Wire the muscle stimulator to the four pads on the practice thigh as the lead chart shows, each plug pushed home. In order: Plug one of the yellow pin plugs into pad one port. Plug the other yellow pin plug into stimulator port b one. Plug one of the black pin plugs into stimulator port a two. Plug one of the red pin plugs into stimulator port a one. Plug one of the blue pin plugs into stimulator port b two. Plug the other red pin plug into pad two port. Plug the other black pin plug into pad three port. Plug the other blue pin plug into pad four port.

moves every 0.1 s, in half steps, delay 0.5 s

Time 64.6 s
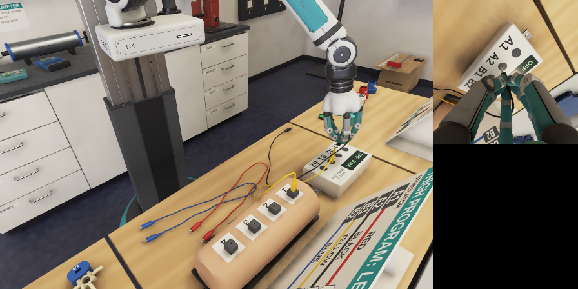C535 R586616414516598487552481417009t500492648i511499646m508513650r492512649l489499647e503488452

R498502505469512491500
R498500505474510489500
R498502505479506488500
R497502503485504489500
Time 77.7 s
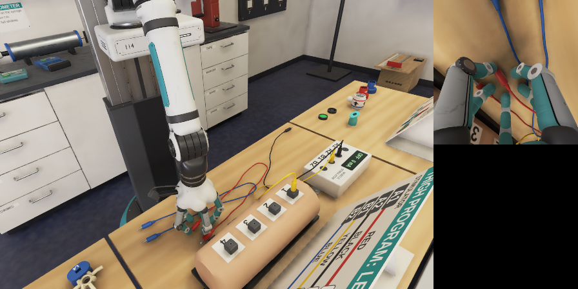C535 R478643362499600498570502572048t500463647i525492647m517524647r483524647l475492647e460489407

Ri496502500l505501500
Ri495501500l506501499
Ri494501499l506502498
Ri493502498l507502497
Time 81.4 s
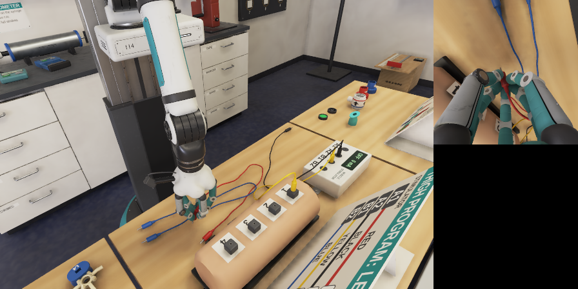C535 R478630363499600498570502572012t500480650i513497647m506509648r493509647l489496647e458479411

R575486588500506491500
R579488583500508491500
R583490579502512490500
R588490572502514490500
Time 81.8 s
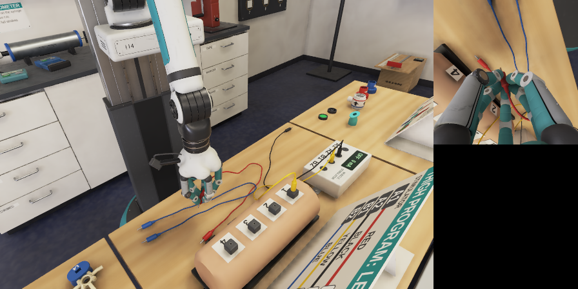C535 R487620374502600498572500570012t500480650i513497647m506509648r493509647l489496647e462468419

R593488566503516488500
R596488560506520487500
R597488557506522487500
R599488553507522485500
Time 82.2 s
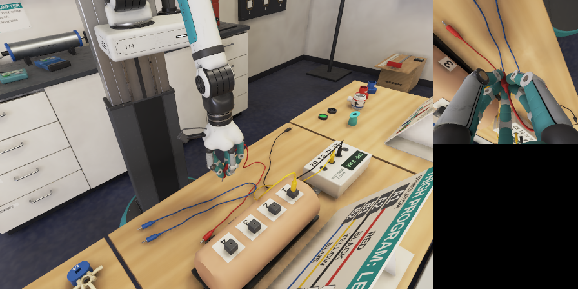C535 R505617393508600498576495565012t500480650i513497647m506509648r493509647l489496647e471463429

R601488547507522484500
R605488545509522484500
R607488539509522484500
R608488533507522484500
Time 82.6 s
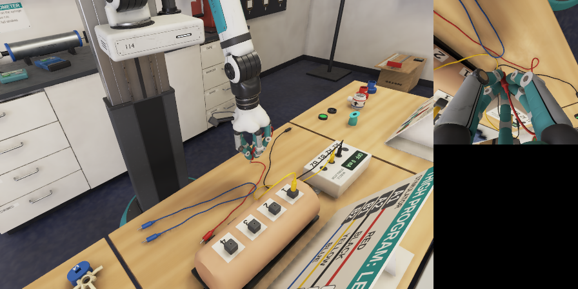C535 R524615405515599498583489554012t500480650i513497647m506509648r493509647l489496647e480463438

R609488525508522482500
R610490518511520481500
R611490510509518480500
R608494502508516482500
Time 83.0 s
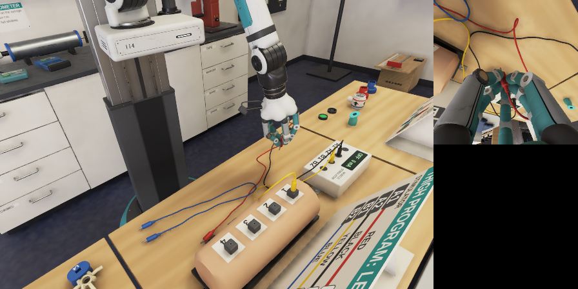C535 R548613415525597500589477539012t500480650i513497647m506509648r493509647l489496647e488466445

R592504500507512484500
R573514498505510485500
R549522498503508488500
R525526498
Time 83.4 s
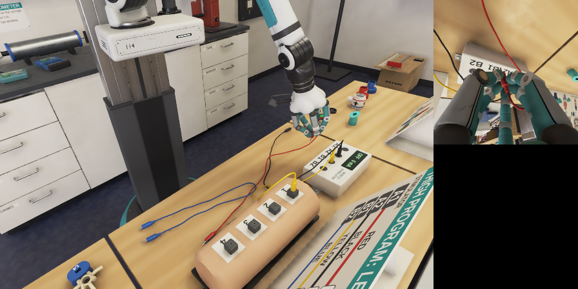C535 R573612421537593501591464522012t500480650i513497647m506509648r493509647l489496647e495473449

R508518497500500496500
hold
hold
hold
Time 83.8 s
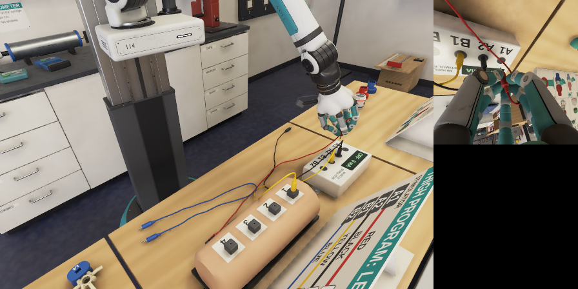C535 R593614421547588501588453512012t500480650i513497647m506509648r493509647l489496647e501484450

hold
hold
hold
hold
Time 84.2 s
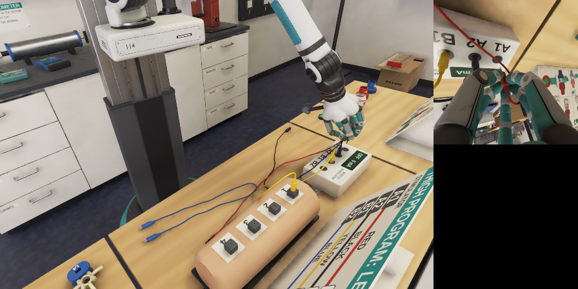C535 R595617421549587501587451511012t500480650i513497647m506509648r493509647l489496647e502487449

hold
R495510502500500496500
R493520501499500493500
R494520499499500493500
R496512498
R496506500
hold
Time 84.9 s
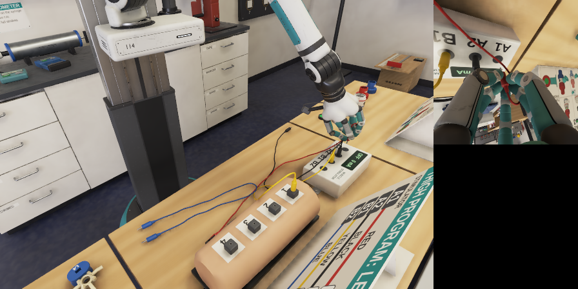C535 R595619421550586501586450511012t500480650i513497647m506509648r493509647l489496647e502487449

hold
hold
hold
R497498503498502499500
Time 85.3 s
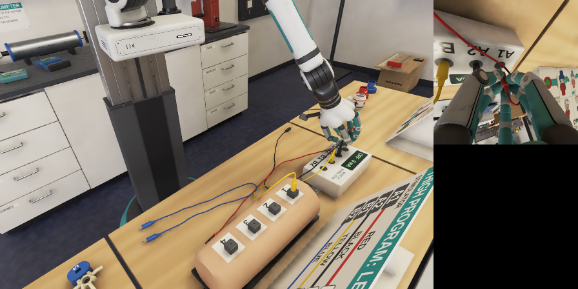C535 R595622421553585501585448511012t500480650i513497647m506509648r493509647l489496647e502490448

R498500504
R498504504498500499500
R496506500
R496506500
R497504501
R497504501
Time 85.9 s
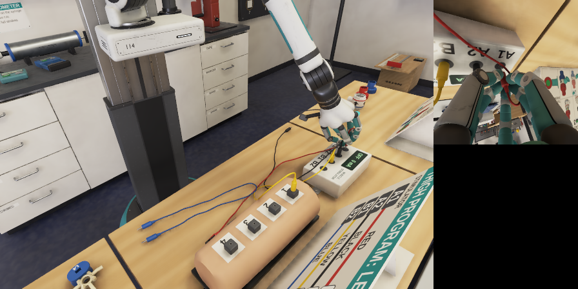C535 R595622421553585500585448511012t500480650i513497647m506509648r493509647l489496647e502490449

R497504501
R496504500
hold
hold
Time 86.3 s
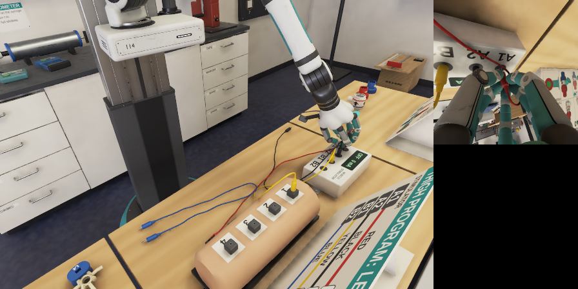C535 R595624421553585499584448511012t500480650i513497647m506509648r493509647l489496647e503491449

hold
R497504503
R497508503
R496510500
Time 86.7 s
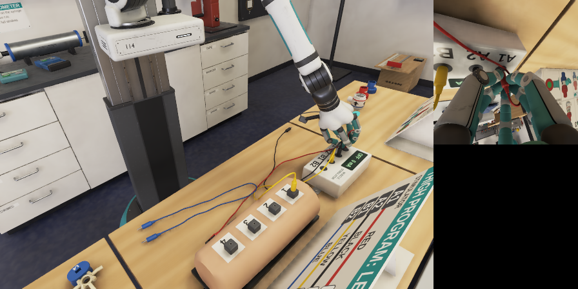C535 R595624421553585499584448511012t500480650i513497647m506509648r493509647l489497647e503492448

R496508500
R496506500
R498508499
R499508502
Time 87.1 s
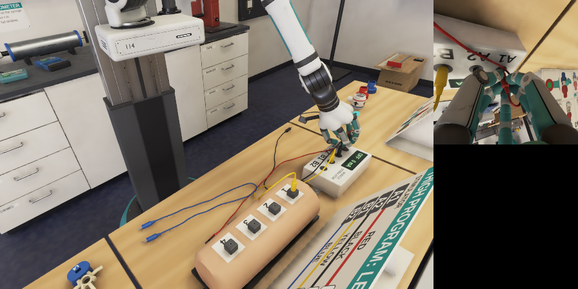C535 R595625421553585499584448512012t500480649i513497647m506509648r493509647l488497647e503492448

R500506504
R498504504
hold
hold
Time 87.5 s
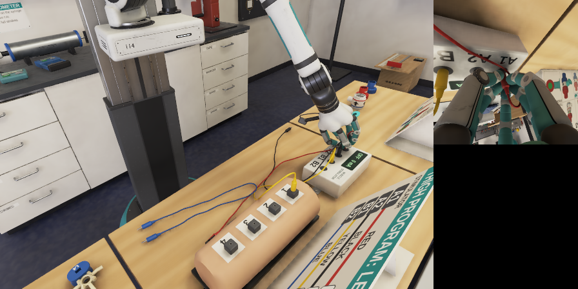C535 R595625420553585499584448512011t500481649i513498647m506509648r493509648l488497647e503493448

Rt500491499i508497500m505507500r495507500l492497500
Rt500489497
R497502501t500489497i508497500l492497500
Rt500492500i508498501m505506500r496506500l492498501
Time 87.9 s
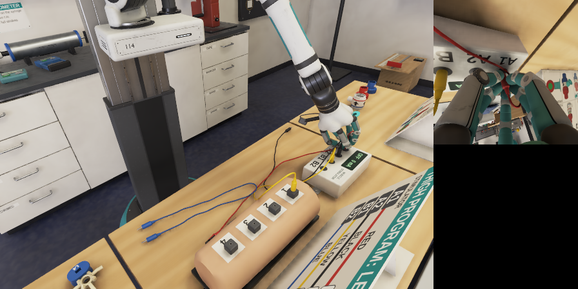C535 R595626421553585499584448511012t500481649i513498647m506509648r493509648l488497647e503493448

Rt500495502i503499500m503504499l497499500
Rt500500504i500500501l500500501
Rt500504504i498500500l502500500
Rt500509503
Rt500507503
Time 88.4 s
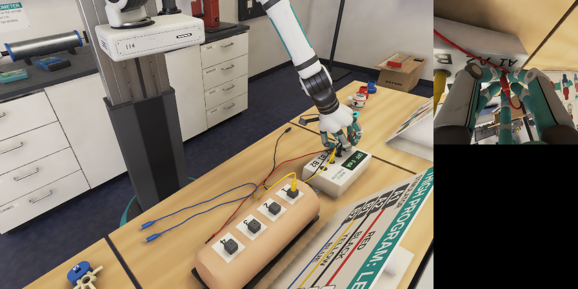C535 R595626421553585499584448512029t500472646i521495646m511516647r488516647l480494647e503493448

Rt500504501
Rt500497499
Rt500489498
R497498503500500500500t500489498
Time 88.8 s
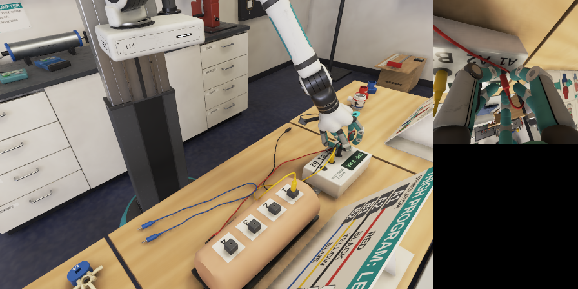C535 R595626421553585499584448511030t500476650i521494647m513518646r487518647l480494647e503493448

R497494503502500505500t500489497
R496490500504500511500t500490497
R496488500503498512500t500495499
R496486500502500516500t500505501l499500500
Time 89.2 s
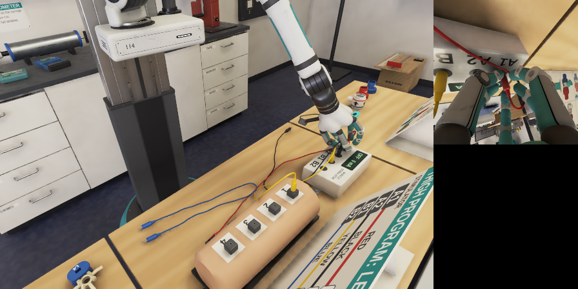C535 R595626421553585499584448511028t500479650i521494647m513518646r487518647l480494647e503493448

R496482500504500521500t500509502i500499500
R495482498505500522500t500510501
R495488498502500514500l499499500
Rt500504499
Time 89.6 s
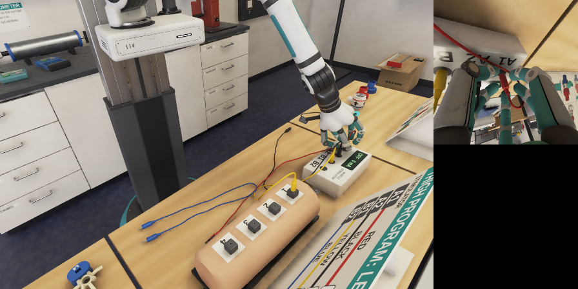C535 R594625421547588502588453511037t500466646i521494647m513518646r487518647l480494647e503493449

hold
hold
Rt500511500i492502500m495493500r505493500l508503500
Rt500512500
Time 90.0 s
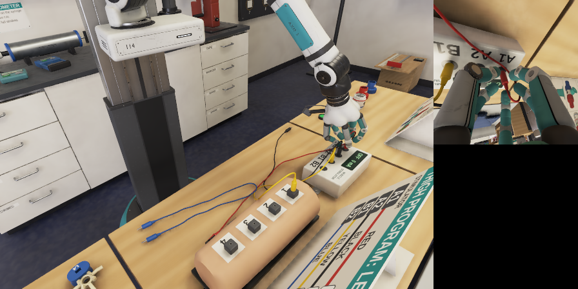C535 R594622421535594504593465510031t500475648i521493647m513518646r487518647l479494647e504493449

Rt500514499i492503500m495493500r505493500l508503500
Ri492503499m495493499r505493499l509503499
Ri492503498m495493499r506492498l509503498
Rm495493498r506492497
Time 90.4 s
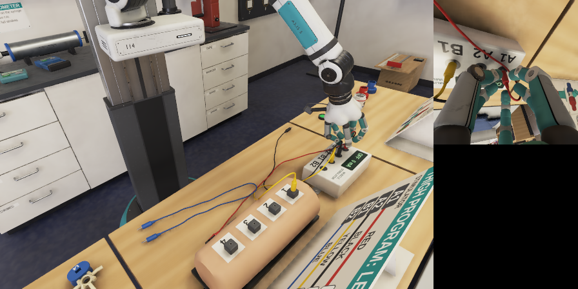C535 R594622421534594504593466510022t500482647i518494647m511516647r488516648l481494648e504493449

Rm495492498r507491496
Rm494491496r508489494
Rt500503498m492490494r509488492
Rm490487490r511486489
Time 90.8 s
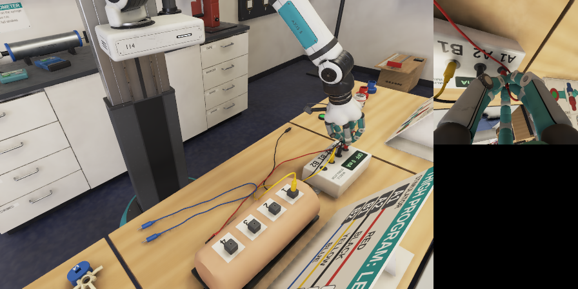C535 R594622421534594504593466510006t500491647i512497648m507510648r493510648l489497648e504493449

Rt500505498m489487490
Rt500509495m488488490r511487489
hold
R497506501
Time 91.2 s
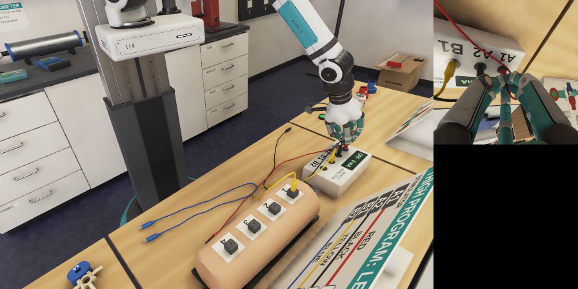C535 R594622421534594504593466510004t500490648i511495648m506507648r494507648l489496648e504493449

R497510501
R496514500t500505498m497498498r503498498
R497518501t500508496m496497496r505496496
R497520503t500511494m496497496r506495494
R497520503t500512493m495494495r508491493
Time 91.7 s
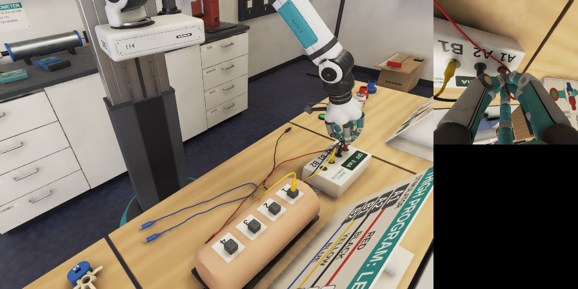C535 R594622421534594504593466510002t500490647i511495648m506506647r494507647l489495648e504494449

R495520502t500513492m492490492r510487490
R493516501m490486490r509486491
R496516500
R498518499
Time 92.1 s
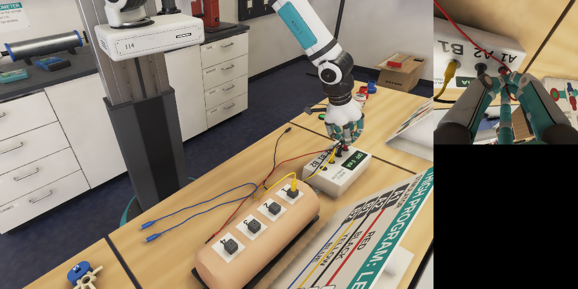C535 R594623420535594504593465510004t500492646i512497648m506509648r494509648l489497648e504495449

R499518502
hold
R498516504t500500501m495492496r503491496
R497514503m494490496r505488495
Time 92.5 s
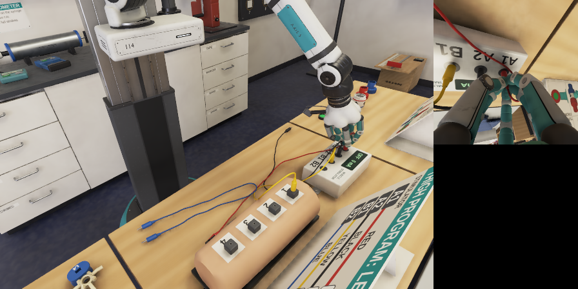C535 R594624420535594504593465510004t500494645i512498648m506510647r494510647l489498648e504496449

R497510503t500501500m495490496r504487494
R495506502t500502499m494489495r505486493
R495502502t500504497m492486492r506484490
R495500502t500506496m491485489r507484489
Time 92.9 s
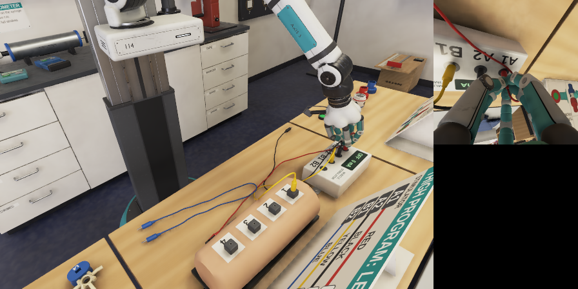C535 R594624420535594503593465510004t500493646i512498648m506510647r494510648l489498648e504496449

R495500502
hold
hold
Rt500489499i508498501m505507501r495507501l492498501
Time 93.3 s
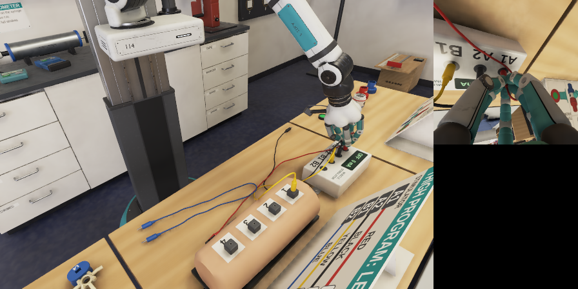C535 R594623420534594504593466510003t500491647i512496648m506507648r493507648l489496649e504495449

hold
Rt500488499i508498501l492498501
Rt500488498i508498500m505507500r495507500l492498500
Rt500484500i508498500m505507500r496507500l492498500
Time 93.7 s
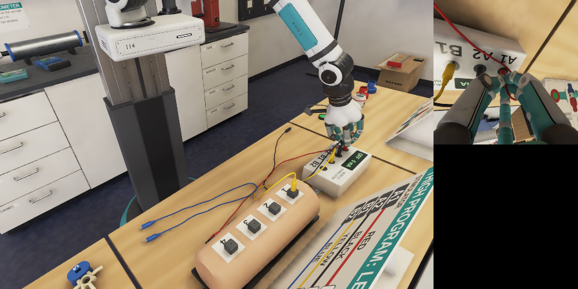C535 R594623421534594504593466510002t500490647i511496648m506507647r493507647l489495649e504495449

Rt500485502i508498500m504507500r496507500l492498500
Rt500490502i503499498m504507499r496507499l495499498
Rt500496501m504507499r496507499l499500498
hold
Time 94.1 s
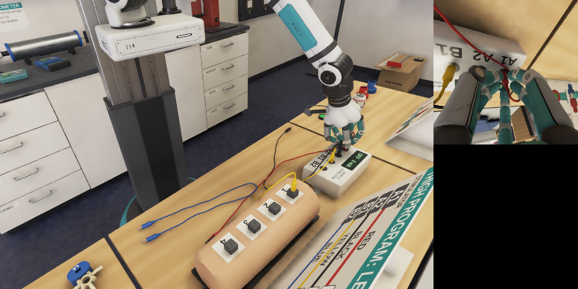C535 R594624421534594504593466510025t500475645i521493649m511514647r488514647l480493649e504495449

hold
hold
hold
R492472499
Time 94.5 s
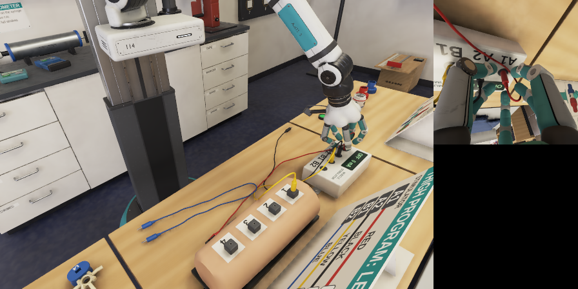C535 R594624421534594504593466510043t500463647i525492647m515521647r484521646l474492647e504495449

R482446496499500502500
R465426491497500503500
R448424483495498502500
R426436469492496503500
R405460458489496506500
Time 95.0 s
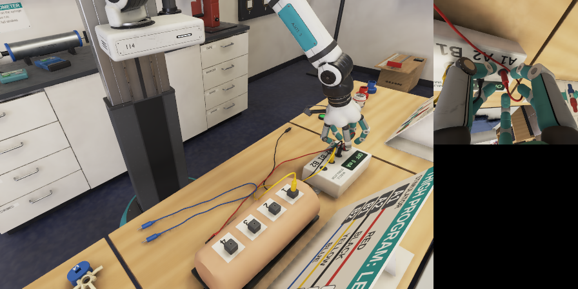C535 R593623421534594504593466510048t500463647i525492646m517524646r482524646l475492647e503493449

R394486453488494508500
R390506451488492508500
R389514448489490510500
R388516446489488510500
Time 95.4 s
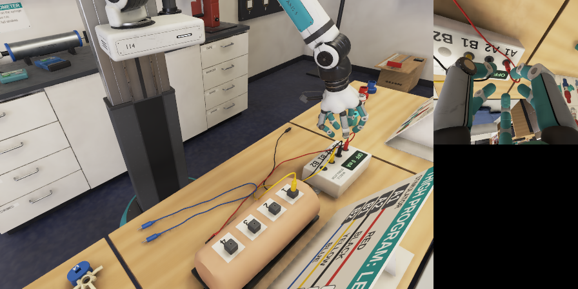C535 R585608417533594501594467512049t500463647i525492646m517524646r482524646l475492647e496476449

R388516446491488511500
R388516448492486512500
R389516448494486513500
R389518448494486513500
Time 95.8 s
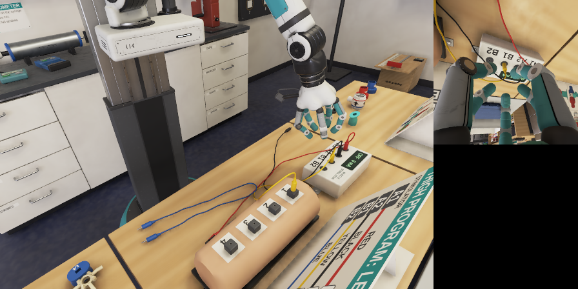C535 R559607405527596493594475521049t500463647i525492646m517524646r482524646l475492647e488467444

R390516447494486513500
R388516446496486514500
R388516446499486513500
R389516448500488511500
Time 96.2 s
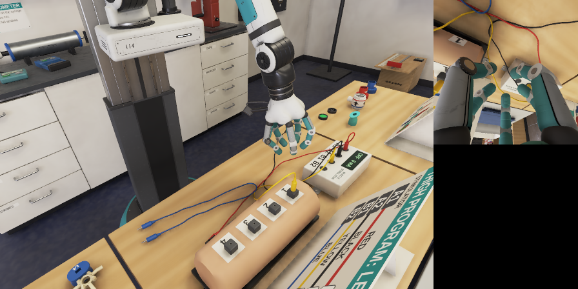C535 R537610395521597491594483531049t500463647i525492646m517524646r482524646l475492647e480464436

R390516447500490511500
R390516447501490512500
R390516447504492511500
R390516447504494511500
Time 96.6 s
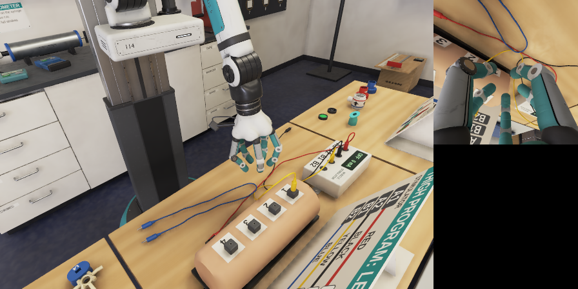C535 R510615381512599490590493543049t500463647i525492646m517524646r482524646l475492647e470464428

R390518447505496509500
R393520450506500507500
R406526456506500507500
R424532464504498506500
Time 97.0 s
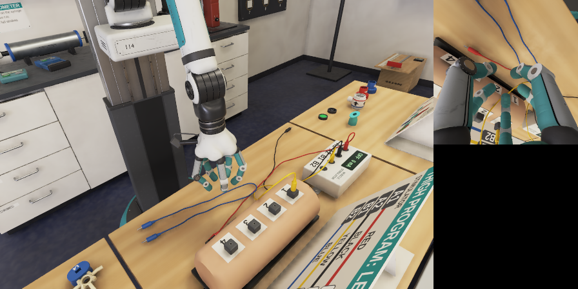C535 R488618371506599492587498549049t500463647i525492646m517524646r482524646l475492647e459467418

R450538475502500505500
R473536488501500503500
R488522497
hold
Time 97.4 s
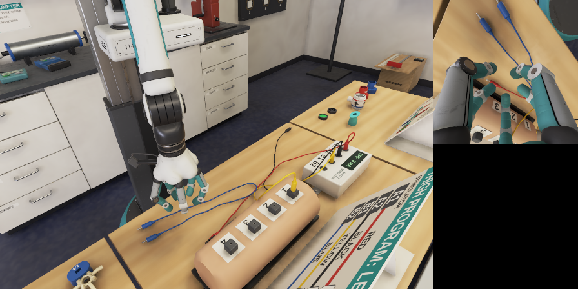C535 R465623360501600497586501551049t500463647i525492646m517524646r482524646l475492647e447473410

hold
hold
hold
hold
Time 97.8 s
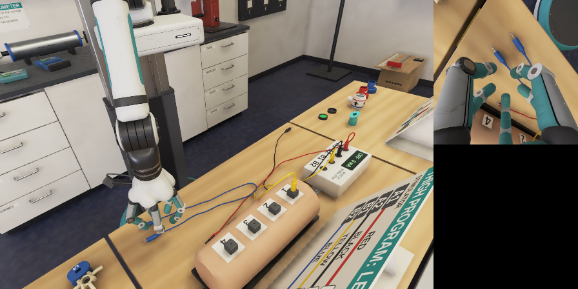C535 R455631355499600499586502552049t500463647i525492646m517524646r482524646l475492647e444480405

R502498501
hold
hold
hold
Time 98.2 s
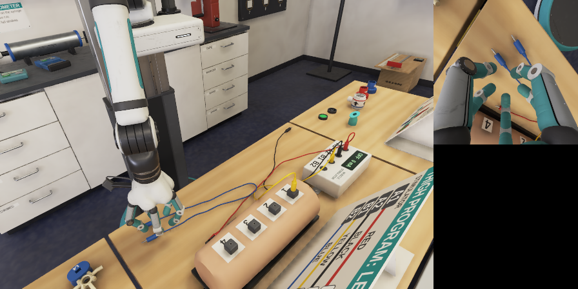C535 R455631355498600499586502552049t500463647i525492646m517524646r482524646l475492647e444480405

R487510499
R477524497501502498500
R476530496502502496500
R479532497502500496500
R489528500502500496500
R498522505
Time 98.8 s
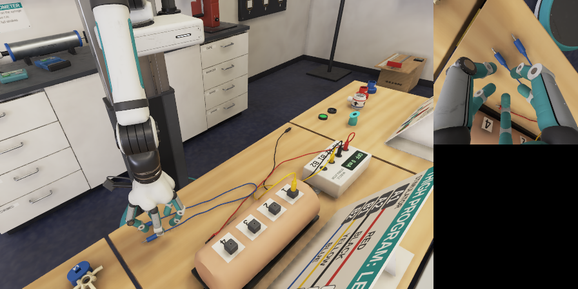C535 R455631355498600499586502552049t500463647i525492646m517524646r482524646l475492647e444481405

R501516503
R501512503
R501508503498500504500
R501506503495500506500
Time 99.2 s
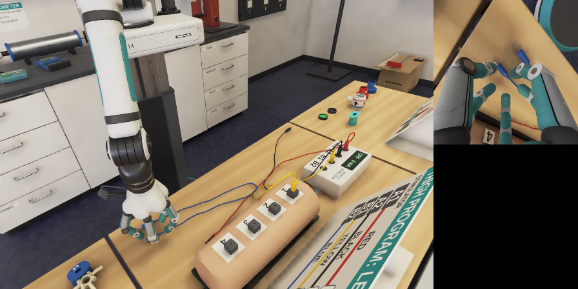C535 R450639354501600500586499551049t500463647i525492646m517524646r482524646l475492647e441487402

Rt500501500
hold
Rt500502500
hold
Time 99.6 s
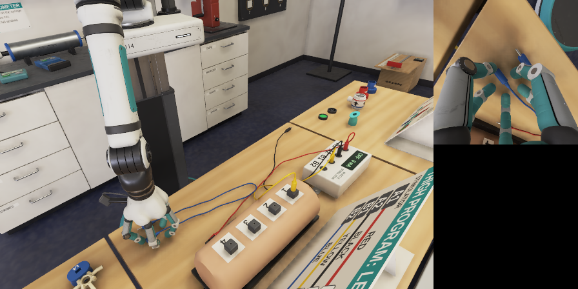C535 R451642354501600501586499551049t500463647i525492646m517524646r482524646l475492647e441489401

Rt500501500i496501500m497496500r503496500l504501500
hold
Ri496501500l504501500
Ri496502500m497496500r503496500l504501500
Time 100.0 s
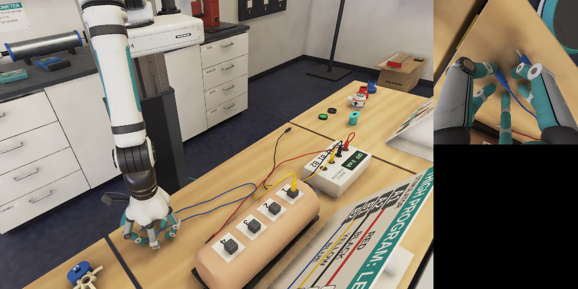C535 R451643354498600498586503551049t500463646i525492646m517524646r482524646l475492647e442489402

Ri496502500m497496500r503496500l504502500
Rt500500501i496502500r503496500l504502500
Rt500500501i495501500l504502500
Rt500500501i495501500l505501500
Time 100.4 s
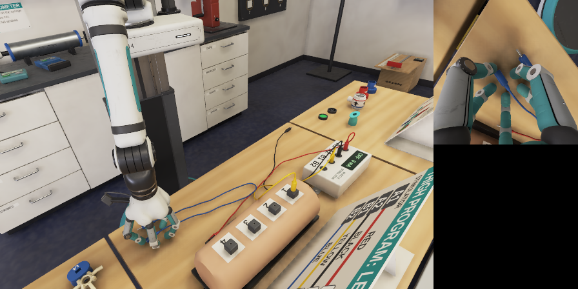C535 R451643354498600498586503551044t500464647i522493647m515521647r484522647l478493647e442489402

Rt500500499i495501500l505501500
Ri495502500l506501499
Rt500500498i494502499l507502498
Ri493502497l507502497
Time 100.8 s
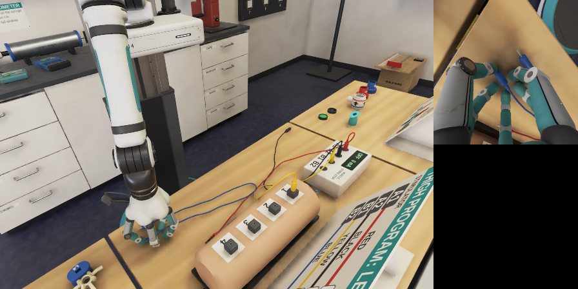C535 R451642354498600498586503551037t500464647i517495647m512517647r488517647l482495647e442489402

Rt500502499i492503496l508503496
R498498504i492502496
R498492504t500503501
R499484502t500501502i493500497l507500497
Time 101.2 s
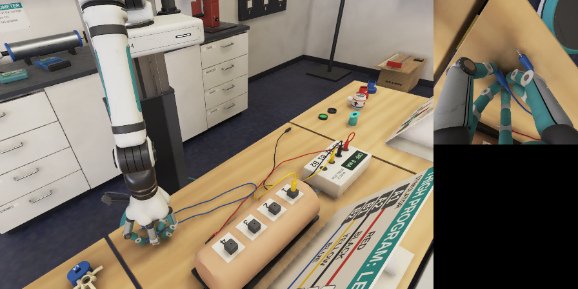C535 R451643354498600498586503551036t500463646i513496647m512517647r488517646l487496647e442490402

R500470500t500499502
R500458500t500498501
R499456502
R499460502
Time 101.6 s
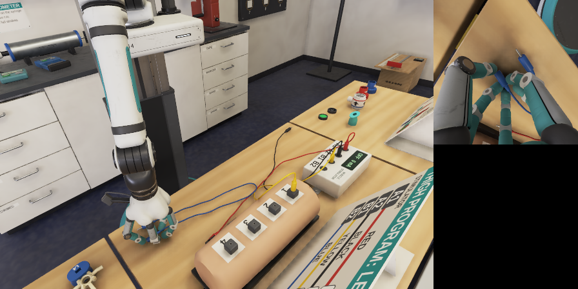C535 R451643354498600499586502551035t500465645i512498647m512517647r488516646l488498647e442489402

R499474502
hold
hold
hold
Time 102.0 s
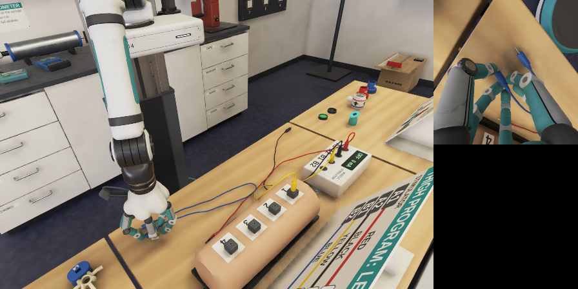C535 R451636354498600498586502551035t500464647i512497647m512517647r488516646l488497647e442483404

Rt500505502m497496500r503496500
Rt500508501
Rt500508501
Rt500509500m497496500r503496500
